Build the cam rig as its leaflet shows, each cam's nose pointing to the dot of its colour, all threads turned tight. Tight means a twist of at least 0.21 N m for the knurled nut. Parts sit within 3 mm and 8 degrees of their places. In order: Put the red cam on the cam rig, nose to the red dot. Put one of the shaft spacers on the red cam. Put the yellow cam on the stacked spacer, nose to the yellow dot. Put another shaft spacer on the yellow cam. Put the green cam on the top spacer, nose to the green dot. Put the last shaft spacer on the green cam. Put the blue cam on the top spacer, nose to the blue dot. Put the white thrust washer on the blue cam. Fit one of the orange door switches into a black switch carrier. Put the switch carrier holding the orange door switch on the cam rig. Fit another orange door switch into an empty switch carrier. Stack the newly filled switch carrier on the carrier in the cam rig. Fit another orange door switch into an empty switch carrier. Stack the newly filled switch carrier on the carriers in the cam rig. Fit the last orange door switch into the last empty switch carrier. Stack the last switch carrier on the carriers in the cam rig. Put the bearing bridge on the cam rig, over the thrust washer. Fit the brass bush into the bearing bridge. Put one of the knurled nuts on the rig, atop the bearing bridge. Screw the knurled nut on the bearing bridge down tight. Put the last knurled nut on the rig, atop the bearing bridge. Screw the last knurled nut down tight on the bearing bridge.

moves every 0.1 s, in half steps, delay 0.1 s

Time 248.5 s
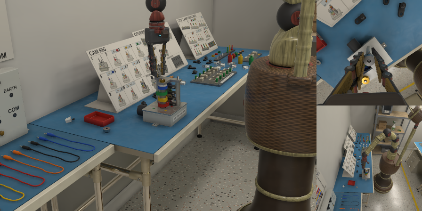C520 R496603626500600499598500520026e573463621

R500496502502624500500
R500496502502624501500
R500496502502624500500
R500496502502624500500
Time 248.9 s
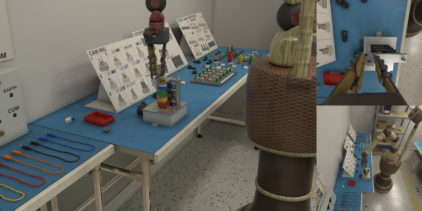C520 R495603626500600500578500438026e573463621

R500496502502624501500
R500496502502598501500
R500496502500552502500
hold
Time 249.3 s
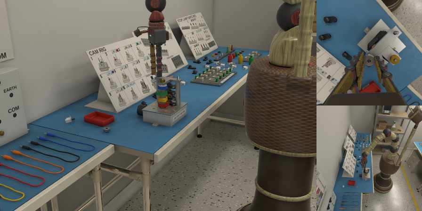C520 R495603626500600500523499403026e573463621

hold
R502496501500500500510
hold
hold
